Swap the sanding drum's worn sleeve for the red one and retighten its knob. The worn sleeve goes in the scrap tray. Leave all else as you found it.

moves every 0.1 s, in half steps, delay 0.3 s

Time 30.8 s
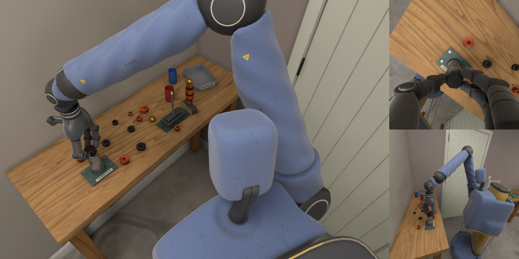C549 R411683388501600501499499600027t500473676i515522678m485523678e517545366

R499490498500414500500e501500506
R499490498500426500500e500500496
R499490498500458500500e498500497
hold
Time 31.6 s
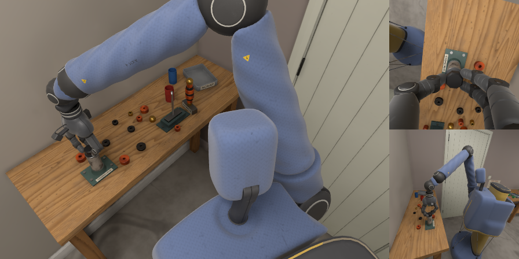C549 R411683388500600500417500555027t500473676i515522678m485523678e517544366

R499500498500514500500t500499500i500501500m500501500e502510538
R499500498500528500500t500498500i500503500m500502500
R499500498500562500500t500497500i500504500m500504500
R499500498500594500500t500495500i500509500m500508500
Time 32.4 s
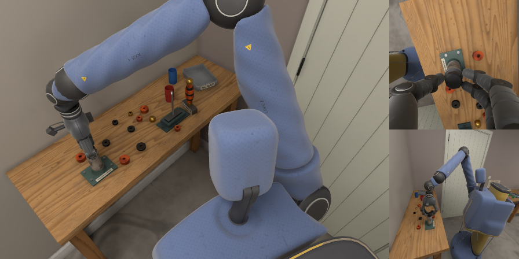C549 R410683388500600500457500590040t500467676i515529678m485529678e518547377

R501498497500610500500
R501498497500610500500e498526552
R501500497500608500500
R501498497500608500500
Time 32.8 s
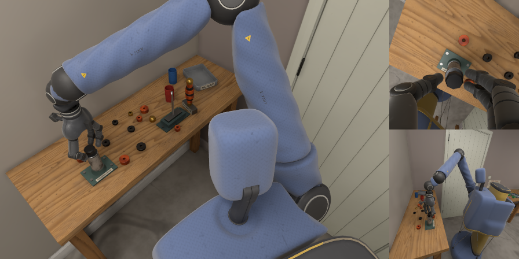C549 R410683388500600500536500593045t500465677i515532678m485533678e519552390

R499498498500610500500
R499498498500610500500e491532545
R499500498500608500500
R501498497500608500500
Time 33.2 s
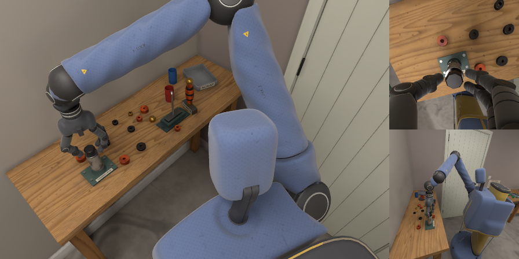C549 R411683388500600500592500540045t500465676i515533678m485533678e519557401

R501498497500606500500
R501498497500598500500e489526529
R500500496500590500500e491514512
R500498496500594500500
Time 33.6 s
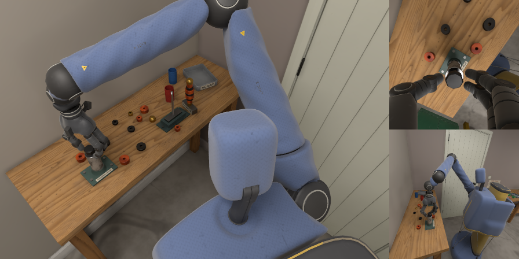C549 R411683389500600500593500463045t500465676i515533678m485533678e518564411

R501500497500600500500e489528525
R500500500500604500500
R499498498500604500500
R498498497500604500500e487534529
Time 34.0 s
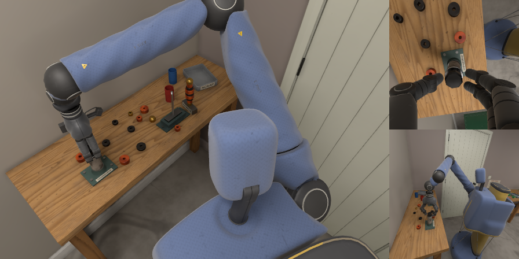C549 R411683388500600500548500412045t500465676i515533678m485533678e517569416

R501498497500604500500
R501498497500604500500
R501498497500604500500e487532526
R499500498500604500500
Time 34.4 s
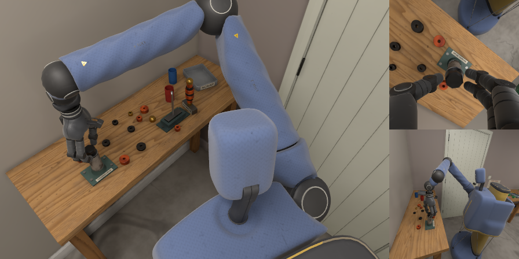C549 R410683388500600500475500403045t500465676i515533678m485533678e515575422

R498500497500602500500e489530520
R501500497498600501500
R501498497498598501500e495522515
R500498500500594500500e496508505
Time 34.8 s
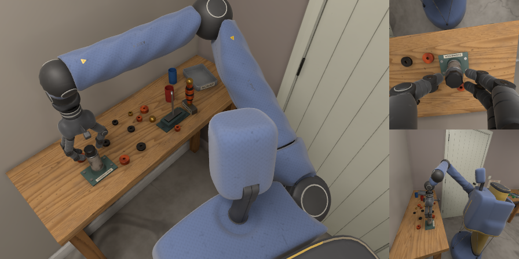C549 R410683388500600501416500446045t500465676i515533678m485533678e512582428

R500496496500592500500
R500498496500592500500e499500498
R499500498500590500500e503490494
R501498497500562500500
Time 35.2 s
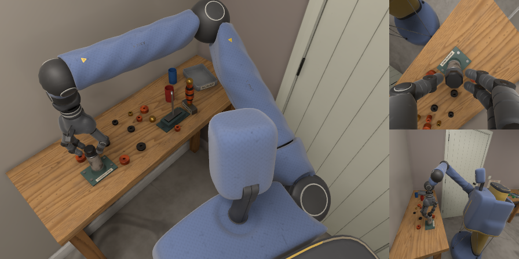C549 R411683389500600500401500513045t500465676i515533678m485533678e511586430

hold
R500498500500504500500
hold
hold
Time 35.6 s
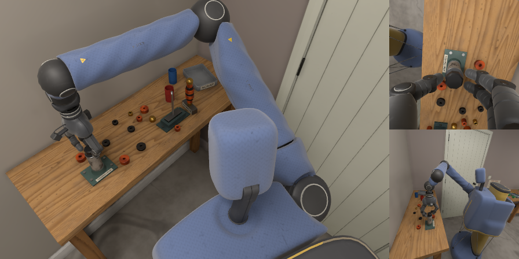C549 R411683388500600500421500561045t500465676i515533678m485533678e511585430

hold
R500498496500498500500t500506500i500494500m500494500e503490494
R500496496500496500500t500505500i500497500m500497500e507482489
R501496497500492500500t500507498i500494499m500494499e507486491
R501498497500486500500t500502500i500498500m500497500
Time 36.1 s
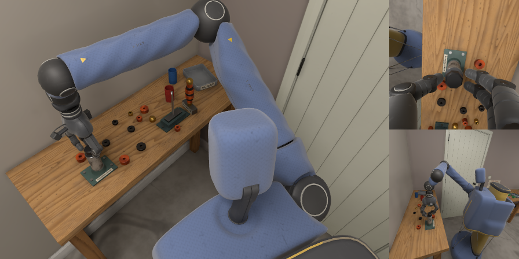C549 R411683388500600500421500561045t500465676i515532678m485533678e511585430

R499498498500472500500t500499500i500496500m500496500
R499498498500456500500t500498501i500497501m500496501
R499498498500432500500i500496500m500496500e508482486
R499498498500410500500t500501500i500499500m500499500
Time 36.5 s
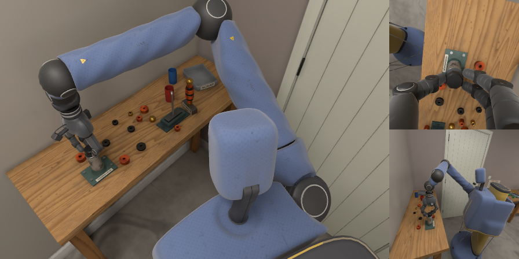C549 R411683388500600500416500554034t500471676i515527677m485527678e512582428

R501496497502400499500t500513496i500492497m500492497
R501498497502398499500t500524491i500484494m500484494e509470476
R501498497500396500500t500530487i500478491m500478491
R499496498500396500500t500528488i500480492e512468472
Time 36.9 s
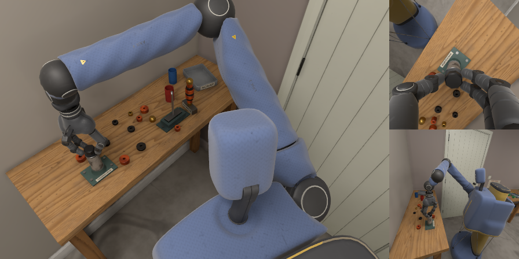C549 R410683388500600500400500504032t500469677i515524678m485524678e513579425

R499496498500396500500t500529488i500479492m500477491
R498496497500396500500e509466464
R498496497500394500500
R498496497503392501500
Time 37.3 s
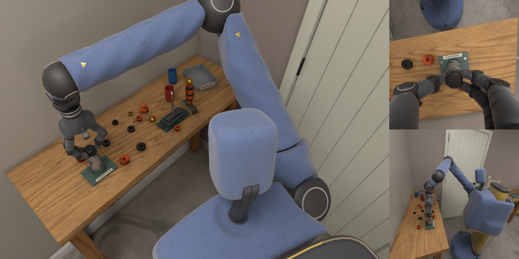C549 R411683388500600500424500435027t500473675i515522677m485522677e515572419

R498496497503392501500e507468461
R498496497500392500500
R498496497500392500500e505468458
R498494497502392499500
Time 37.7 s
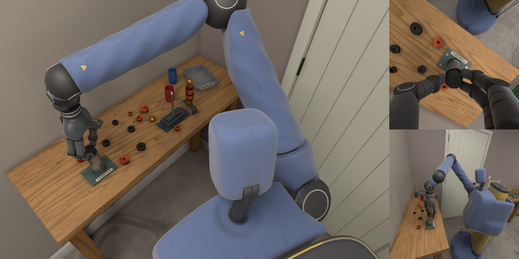C549 R411683388500600500490500400027t500472675i515522677m485522677e517565412

R498496497503392501500
R498496497500390500500e505472453
R498494497500388500500
R498494497503388501500
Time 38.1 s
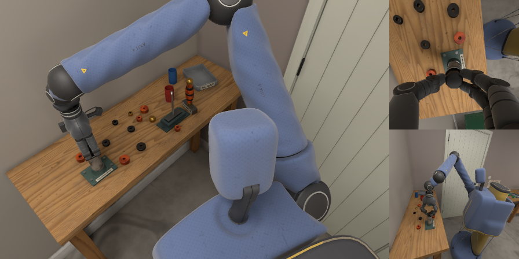C549 R411683388500600500563500422027t500473675i515522677m485522677e518558403

R500494496501388502500
R500494496500388500500e500476444
R500492496500386500500
R500492496501386502500
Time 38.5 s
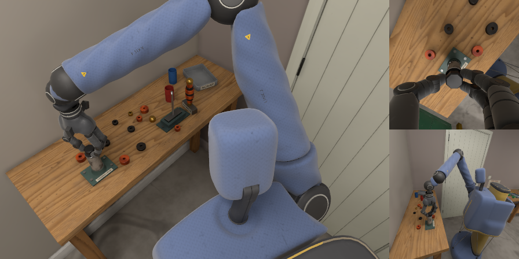C549 R411683389500600500600500492027t500473675i515522677m485522677e519552392

R500492496501386502500
R501492497501388502500e494484439
R501492497500390500500
R501490497500398500500
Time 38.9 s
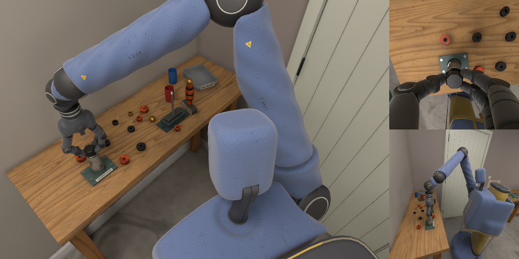C549 R410683388500600500574500567027t500473675i515522677m485523677e519548380

R501490497500406500500e496494474
R501490497500412500500e500498500
R500492500500414500500e500500507
R500500500500414500500e498504508
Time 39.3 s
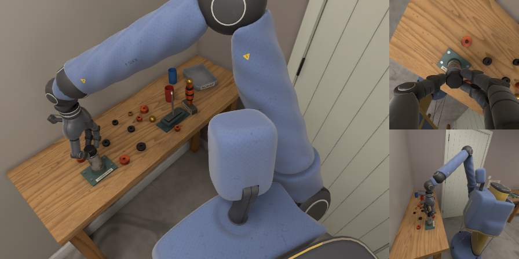C549 R411682388501600500515500599027t500473675i515523677m485523677e517545367

R500500500500414500500e499504505
R501498497500414500500e499502503
R501496497502424499500e498502501
R501498497502454499500
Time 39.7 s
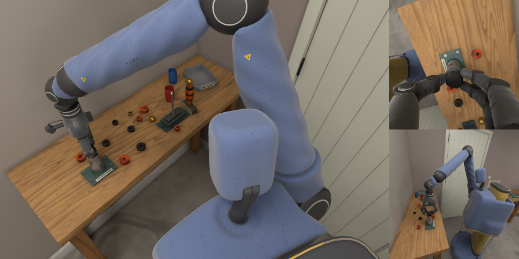C549 R410682388500600500447500585027t500473675i515522677m485523677e517544366

R501498497
Rt500527489
Rt500521492i500483494m500481493
R500494496500502500500t500519493i500485495m500484494
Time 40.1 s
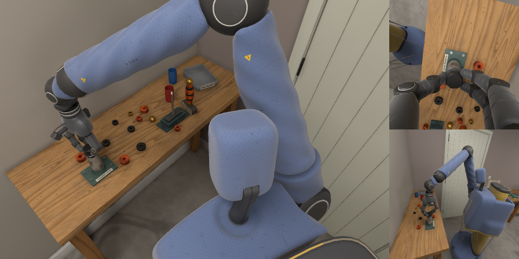C549 R410681388500600500416500554027t500473675i515522677m485523677e517544366

R497480490500508500500
R491472480500516500500
R478486459500526500500e492508518
R467510440500534500500e475522545
R470518448500530500500t500521492i500483494m500481493e474524546
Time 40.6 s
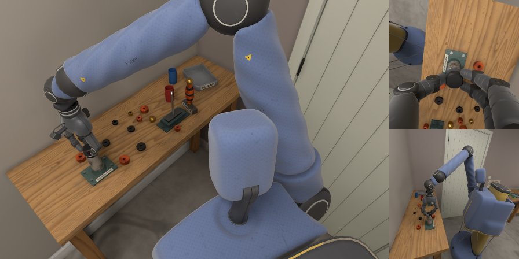C549 R410680388500600500417500556027t500473676i515522677m485523677e518544366

R484508472t500524491i500481493m500479492
Rt500527489i500478492m500477491
Rt500524491i500481493m500479492
Rt500519494i500485495m500483494
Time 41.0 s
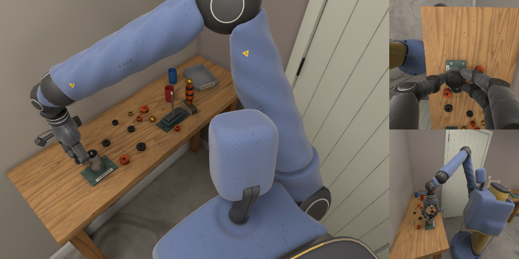C549 R405680378500600500430500572027t500473676i515522677m485523677e515547372

hold
hold
hold
R501502497
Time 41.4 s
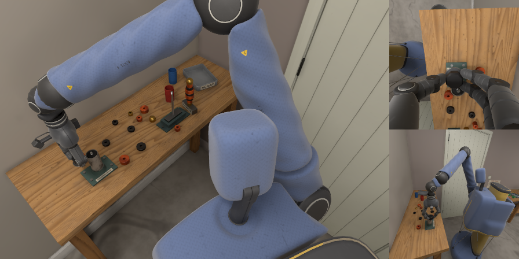C549 R404680377500600500431500573027t500473676i515522677m485523677e514547372

R501506497e497508523
R502508499e495512531
R500506500e497512530
R500506500
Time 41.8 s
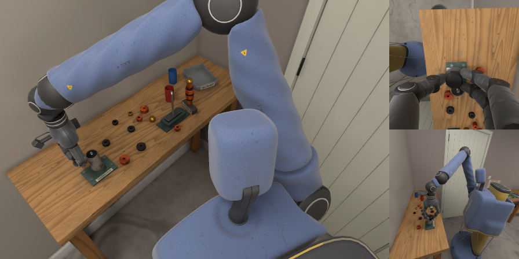C549 R404681377500600500431500573028t500472676i515522677m485523677e514547372

R501506497
R501506497
R501508497
R501508497
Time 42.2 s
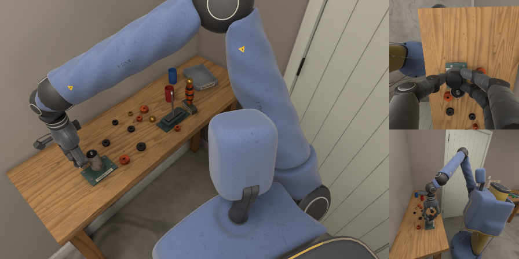C549 R404683378500600500431500573028t500472676i515522677m485523677e514550377

R501508497e496510521
R501506497e495512531
R500506500e495514531
R500506500e495510519
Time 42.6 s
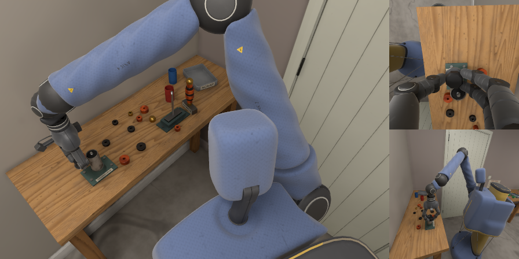C549 R404685378500600500431500573028t500472676i515522677m485523677e513550378

R501508497e494508510
R501508497e494506510
R501508497e494510517
hold
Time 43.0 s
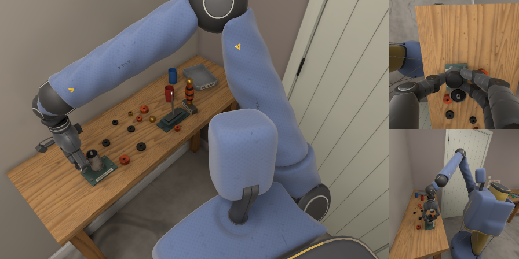C549 R404687378500600500431500573028t500472676i515522677m485523677e512552383

hold
R502498499
hold
hold
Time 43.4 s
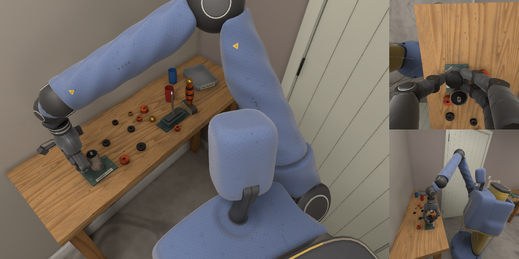C549 R404688377500600500431500573028t500472676i515522677m485523677e511554385

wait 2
Re498512524
Re497518539
Re497522541
R499500494e493520532
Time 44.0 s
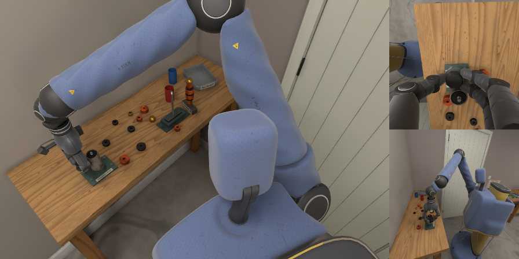C549 R404688378500600500431500573028t500472676i515522677m485523677e511554385

R491510480
R482518466500504500500
R477524458500514500500e461532516
R476524459500526500500e459546536
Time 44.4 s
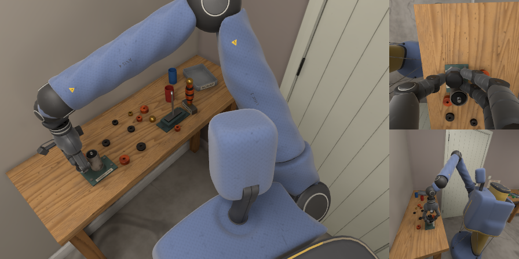C549 R404689377500600500431500573028t500472676i515522677m485523677e511557392

R479526464500532500500t500521492i500484495m500482494e457554541
R481528467500536500500t500524490i500482493m500480492e459550533
R486532469500536500500t500527488i500480492m500478491e461550532
R488536472501536502500t500528488i500478492m500477491e464550530
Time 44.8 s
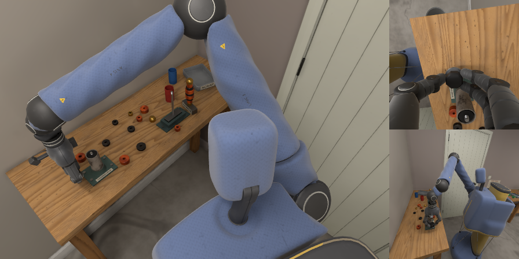C549 R399694369500600500441500581028t500472676i515522677m485523677e503563396

R491542480501536502500e466556536
R495544487500536500500
R498544492498526501500
R500540496500514500500
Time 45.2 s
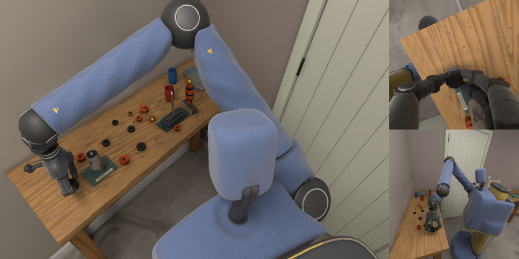C549 R396701364500600500464500593027t500473676i515522677m485523677e495574402

R502528499500506500500t500525490i500480493m500479492
R502516499t500519493i500485495m500483494
R502506499
Rt500521493i500484495m500482494
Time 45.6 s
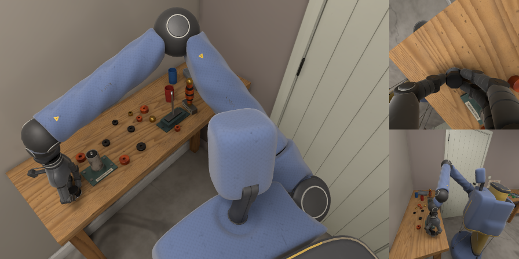C549 R396711362500600500480500598027t500473676i515522677m485523677e490582407

Rt500524491i500482493m500480493
Rt500527489i500479492m500478491
Rt500520492i500485494m500483494
R502500499t500506499i500496499m500495499
R502496499t500499500i500501500m500501500
R501494497t500498500i500502500m500502500
R501490497t500497500i500503500m500503500
R502474499t500496500i500505500m500505500
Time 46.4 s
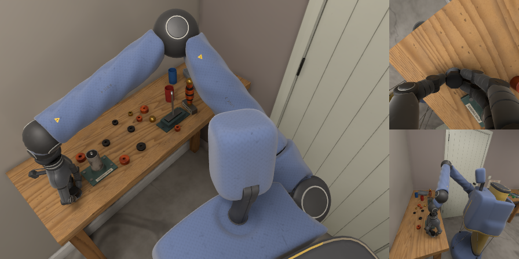C549 R395711363500600500480500598028t500472676i515522677m485523677e489584407

R502452499500502500500t500490500i500513500m500513500
R504424500500512500500t500493500i500511500m500511500
R508408505500522500500t500496500m500507500
R512406516500528500500
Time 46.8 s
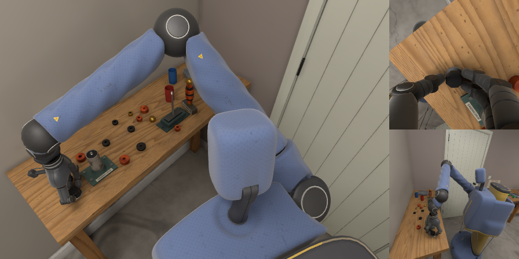C549 R395709363500600500480500598035t500469676i515526677m485526678e490582407

R520418530500530500500
R527434547500528500500
R537450562500528500500
R545466573499530498500
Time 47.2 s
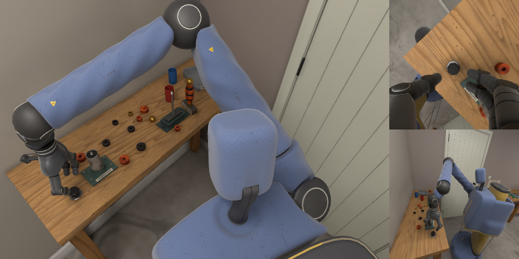C549 R397692364500600500493500600052t500462676i515536677m485536678e497575406

R549478580499532498500
R543494570502528499500
R531512553502522499500
R517540525502514499500
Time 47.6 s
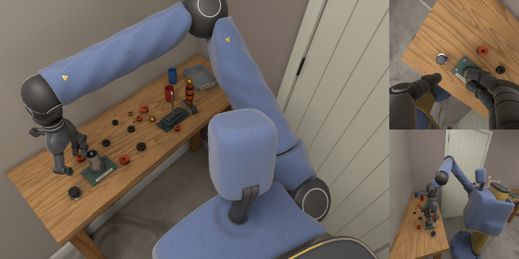C549 R404681377499600499515501599052t500462676i515537677m485536678e508571412

R504560507
R499558498
R499542498
R501518497
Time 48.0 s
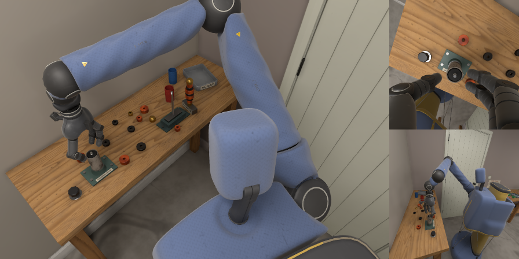C549 R411684388499600499531501595052t500462676i515537677m485536678e515573421

R500504496
hold
hold
Rt500504500i500496500m500496500
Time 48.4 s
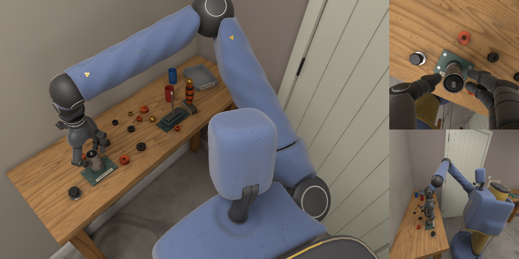C549 R411694389500600500531500595052t500462676i515537677m485536678e513578424

hold
Rt500504500m500496500
Rt500504500i500496500m500496500
Rt500504500m500496500
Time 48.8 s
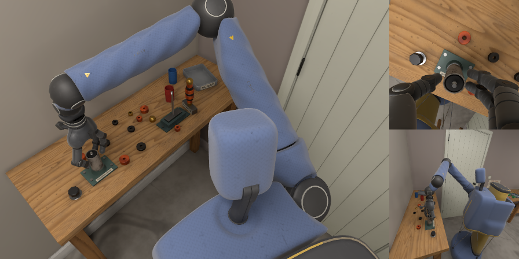C549 R411694388500600500531500595049t500464676i515535677m485535678e512578424

Rt500504500i500496500m500496500
Rt500501500i500496500m500496500
Rt500499500m500496500
Ri500496500m500496500
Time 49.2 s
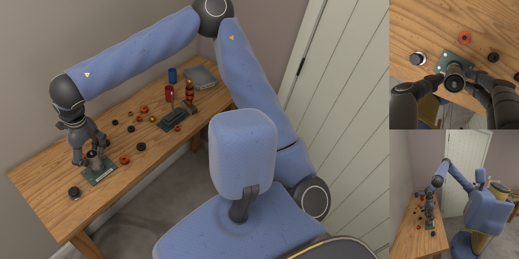C549 R411693388500600500531500595040t500468676i515531677m485530678e512578424

Ri500497501m500501500
Ri500496501
Rt500501500i500501500m500499500
Rt500507499i500496499m500494499
Rt500510498i500494498m500492499
Rt500508498i500495498
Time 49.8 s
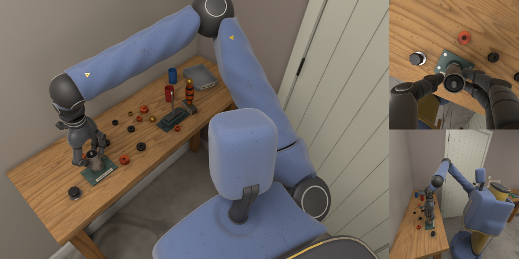C549 R411693388500600500531500595038t500467676i515526678m485528678e512578424

R499496498t500508497i500494498m500493498
R500492500t500510497i500493498m500492498
R501486497m500492497
R501484497500502500500t500512496i500491497m500490497
R499486498t500514496i500490497m500489497
Rt500515495i500489496m500488496
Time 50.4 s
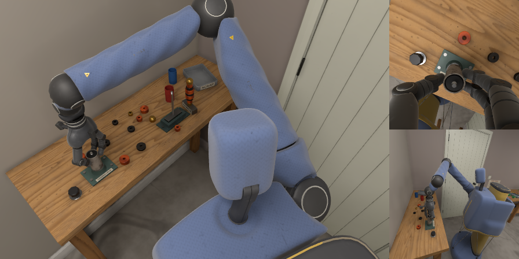C549 R411693388500600500531500595034t500470676i515525678m485526678e512578424

Rt500516495i500488496m500487496
hold
R501492497i500488497
R501472497
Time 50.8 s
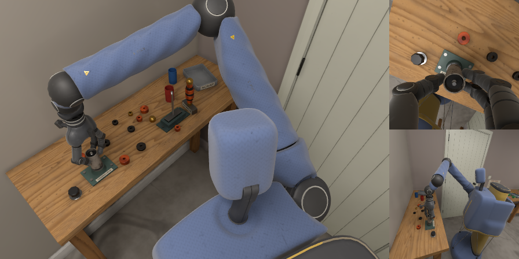C549 R410692388500600500532500595032t500470676i515525677m485525678e513577423

R501450497
R501432497
R501418497
R501412497
R504414502
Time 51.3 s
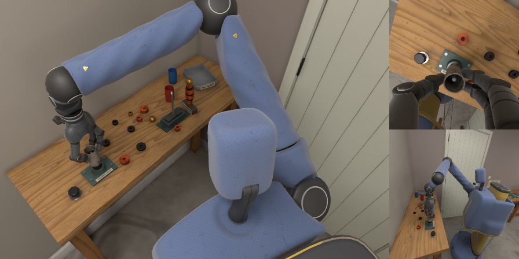C549 R411686388500600500532500595032t500470676i515525678m485525678e514575422

R512430516500508500500
R526452536500518500500
R544480562499528498500e552480509
R555494581499532498500e565478513
